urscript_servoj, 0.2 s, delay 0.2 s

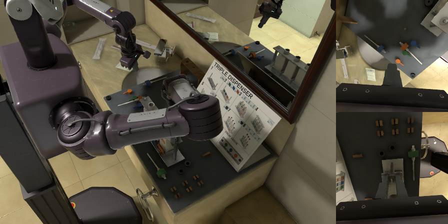R joints 109 32 -124 114 -62 5 78, 416 -132 166, 0 0 -100, -100 0 0, 16. L joints 112 57 -117 123 -82 -12 -85, 440 277 230, 23 20 -95, -83 -47 -30, 0. Torso joints 786. Base. Camera 31 -716 1080, 35 58 -73, 87 -50 1
servoj([1.9037, 0.5655, -2.1664, 1.9921, -1.0822, 0.0924, 1.3649]) # right
rq_move(218) # right
servoj([1.9582, 0.9898, -2.0335, 2.1547, -1.4233, -0.2044, -1.4830]) # left
rq_move(255) # left
set_torso([0.786])
set_base([0.000, 0.000, 0.0000])

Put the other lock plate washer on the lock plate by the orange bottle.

servoj([1.9033, 0.5656, -2.1675, 1.9901, -1.0812, 0.0923, 1.3624]) # right
rq_move(195) # right
servoj([1.9589, 0.9894, -2.0345, 2.1545, -1.4228, -0.2042, -1.4827]) # left
set_base([0.000, 0.000, 0.0002])
